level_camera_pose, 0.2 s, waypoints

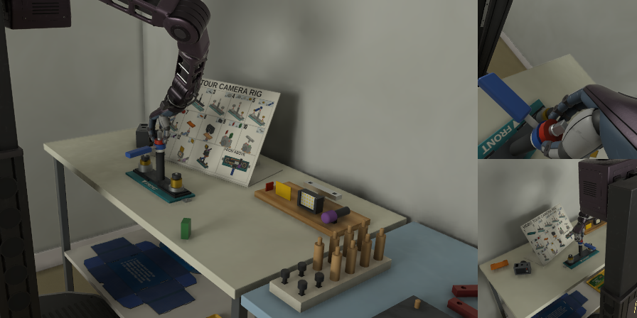R -217 489 1499, 0 100 -1, -78 0 63, 24, tips 11 20 104, 20 57 105, 5 57 105, -8 34 50, -18 34 45. Base. Camera 636, 1 34 94, 100 -3 0
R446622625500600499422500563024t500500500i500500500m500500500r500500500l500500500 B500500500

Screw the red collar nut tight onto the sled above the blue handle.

R445622625500600500438499579010t503511498i499494499m500495499r500500499l500500499
